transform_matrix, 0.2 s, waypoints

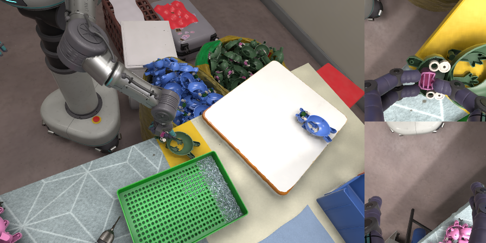R 270 55 244, 0 0 -100, 0 100 0, 83, tips 0 -50 96, 8 49 97, -8 49 97. L 226 498 32, -3 0 -100, 9 100 0, 10, tips 0 12 84, 8 -9 85, -8 -9 85. Camera 542 572 689, -50 -4 -86, -32 94 14
right matrix: -1.000 -0.002 0.001 0.270 -0.002 1.000 0.000 0.055 -0.001 0.000 -1.000 0.244; gripper: 0.083; thumb: 0.000 -0.050 0.096; index: 0.008 0.049 0.097; middle: -0.008 0.049 0.097
left matrix: -0.996 0.088 -0.029 0.226 0.088 0.996 0.005 0.498 0.029 0.002 -1.000 0.032; gripper: 0.010; thumb: 0.000 0.012 0.084; index: 0.008 -0.009 0.085; middle: -0.008 -0.009 0.085

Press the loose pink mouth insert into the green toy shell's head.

right matrix: -1.000 -0.002 0.001 0.270 -0.002 1.000 0.000 0.055 -0.001 0.000 -1.000 0.245
left matrix: -0.996 0.088 -0.029 0.226 0.088 0.996 0.006 0.498 0.029 0.003 -1.000 0.032; gripper: 0.008; thumb: 0.000 0.011 0.083; index: 0.008 -0.009 0.084; middle: -0.008 -0.009 0.084
